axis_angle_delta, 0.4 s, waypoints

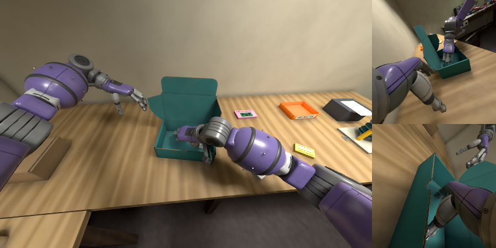R 488 -12 14, 32 -11 -94, 41 91 3, 96, tips 13 -13 123, 20 104 125, 4 107 125, -13 107 122. L 580 231 130, -14 -20 -97, -11 98 -19, 90, tips 15 6 124, 21 -99 126, 4 -99 125, -12 -100 121. Base. Head 0 46. Camera 162 0 476, 69 0 -72, 0 -100 0

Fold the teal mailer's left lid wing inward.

right position: 0.0 -0.1 -0.8; rotation: -0.45 0.89 -0.06 0.3; thumb: 0.3 0.1 0.1; index: 0.2 0.3 -0.1; middle: 0.0 0.0 0.0; ring: 0.0 0.0 0.0
left position: -0.7 -3.7 -0.4; rotation: -0.01 -0.50 -0.86 4.3; gripper: 8.9; thumb: 0.0 0.0 0.0; index: 0.0 0.0 0.0; middle: 0.0 0.0 0.0; ring: 0.0 0.0 0.0
base: 0.0 0.0 0.0
head: 0.1 0.0
